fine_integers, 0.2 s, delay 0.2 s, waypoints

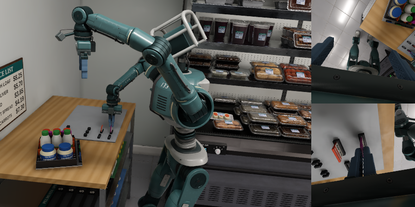R 283 -366 61, 2 9 -100, -94 34 1, 4. L 481 124 520, 0 0 -100, 0 -100 0, 110. Base. Camera 573 1338 850, -29 -89 -35, -96 28 7
28276,-36555,6079,-17673,25072,920,392,48115,12353,52000,31415,3,1,11000,0,0,0

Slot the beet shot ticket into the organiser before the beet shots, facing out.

33244,-32539,8984,-17766,24904,1004,44,48068,12401,51933,31412,3,4,11000,-27,13,1
